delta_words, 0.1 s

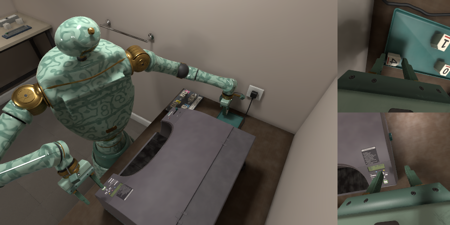R -291 772 305, 44 85 -29, -55 0 -83, 60. L 350 1008 926, 8 100 -6, -52 -1 -86, 46. Base. Camera 1041, -1 74 67, 100 2 0

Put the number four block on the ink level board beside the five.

R right 0 L down 5 tipaway 0 B500500500
